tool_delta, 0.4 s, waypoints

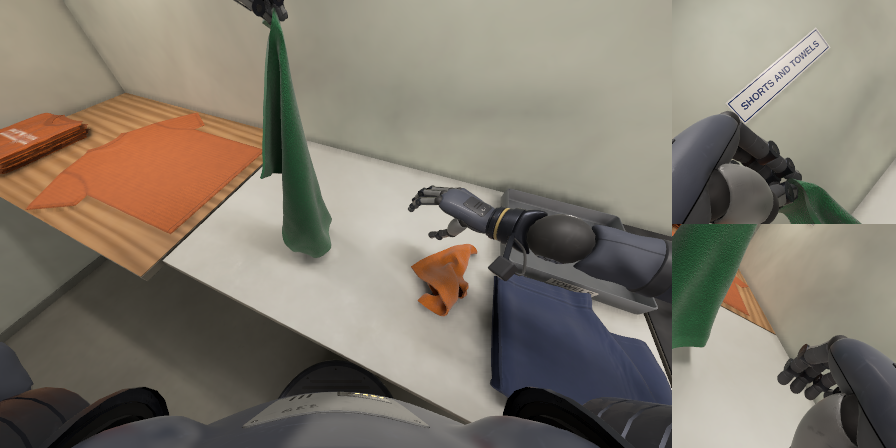R 201 395 323, -32 87 37, -56 -49 67, 60, tips 15 9 124, 21 84 125, 4 84 125, -12 85 122, -27 87 109. L -85 57 390, 44 84 33, -67 55 -49, 0, tips 15 -47 123, 22 -57 127, 5 -47 122, -12 -47 121, -28 -49 109. Base. Head 0 52. Camera 567, 0 78 62, 100 0 0

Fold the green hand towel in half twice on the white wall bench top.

R500500500500500500501t500500500i500499500m500499500r500501500l500500500 L496490481503496494500t505468482i497525488m500502499r500499501l500500499 B500500500
